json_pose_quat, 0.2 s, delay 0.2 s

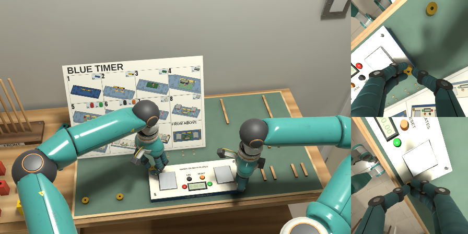R 368 -232 54, 2 -1 -100, 83 -56 2, 0, tips 0 -7 142, 12 10 145, -12 9 145. L 503 3 49, -3 -2 -100, 75 66 -3, 6, tips 0 12 144, 12 -11 146, -12 -11 145. Base. Camera -124 135 985, 63 -21 -74, -31 -95 1
{"right": {"position": [0.368, -0.232, 0.054], "rotation": [0.011, 0.883, 0.470, 0.005], "gripper": 0.000, "thumb": [0.000, -0.007, 0.142], "index": [0.012, 0.010, 0.145], "middle": [-0.012, 0.009, 0.145]}, "left": {"position": [0.503, 0.003, 0.049], "rotation": [0.008, -0.411, -0.911, 0.013], "gripper": 0.006, "thumb": [0.000, 0.012, 0.144], "index": [0.012, -0.011, 0.146], "middle": [-0.012, -0.011, 0.145]}, "base": [0.000, 0.000, 0.000]}

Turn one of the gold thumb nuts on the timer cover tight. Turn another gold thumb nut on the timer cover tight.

{"right": {"rotation": [0.012, 0.882, 0.470, 0.005], "thumb": [0.000, 0.009, 0.134], "index": [0.012, -0.004, 0.139], "middle": [-0.012, -0.006, 0.138]}, "left": {"position": [0.504, 0.003, 0.049], "rotation": [0.009, -0.479, -0.878, 0.012], "gripper": 0.000, "thumb": [0.000, -0.012, 0.130], "index": [0.012, 0.009, 0.135], "middle": [-0.012, 0.008, 0.136]}}
